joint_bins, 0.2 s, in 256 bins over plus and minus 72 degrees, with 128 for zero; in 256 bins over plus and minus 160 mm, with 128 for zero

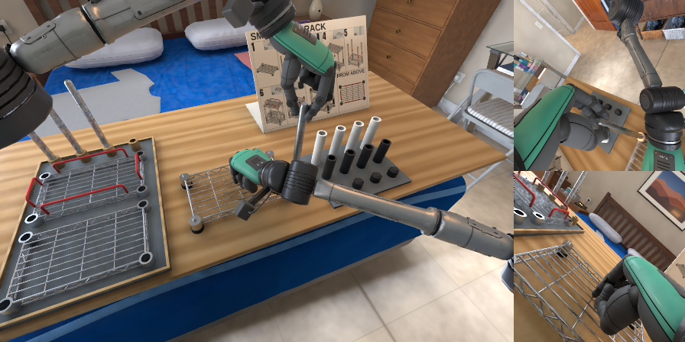R joints 64 28 -82 99 -159 35 -135, 523 99 233, 28 28 -92, 64 66 40, 0, tips 21 44 80, 17 51 125, 6 44 74, -10 40 66, -22 38 60. L joints 101 22 -80 75 115 -75 -44, 519 -34 447, 2 1 -100, 11 99 1, 6, tips 16 -36 124, 25 -58 126, 6 -55 125, -10 -43 56, -22 -42 51. Torso joints 234. Base. Head 6 39. Camera 141 8 685, 68 8 -73, 10 -100 -1

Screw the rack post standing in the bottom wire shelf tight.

128 128 128 128 128 128 128 0 128 128 128 128 128 128 128 128 128 128 128 128 128 128 128 128 115 129 106 136 108 94 0 128 128 128 128 128 128 128 128 128 128 128 128 128 128 128 128 128 128 128 128 128
